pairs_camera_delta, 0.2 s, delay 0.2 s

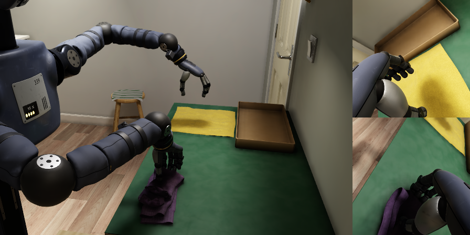R -41 170 988, -2 95 33, 26 -31 91, 42, tips 15 19 124, 21 74 125, 4 79 125, -12 78 122, -28 80 109. L 70 -98 1304, -1 92 39, -99 -5 9, 67, tips 15 -6 124, 21 -87 125, 4 -87 125, -13 -88 121, -28 -90 109. Base. Camera 1360, 1 -92 -39

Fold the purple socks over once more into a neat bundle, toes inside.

R: position x=+0 y=+3 z=-1 rotation rx=+0.5 ry=-0.1 rz=+0.0 grip=-16 thumb thumb_x=+1 thumb_y=+10 thumb_z=-1 index index_x=+0 index_y=-4 index_z=-1 middle middle_x=+0 middle_y=-6 middle_z=+0 ring ring_x=+0 ring_y=-8 ring_z=+0 little little_x=+0 little_y=-9 little_z=+0 | L: position x=+1 y=+0 z=+1 rotation rx=+0.0 ry=+0.0 rz=+0.1 grip=-1 thumb thumb_x=+0 thumb_y=+0 thumb_z=+0 index index_x=+0 index_y=+0 index_z=+0 middle middle_x=+0 middle_y=+0 middle_z=+0 ring ring_x=+0 ring_y=+0 ring_z=+0 little little_x=+0 little_y=+1 little_z=+0 | base forward=+0 left=+0 turn_left=+0.0
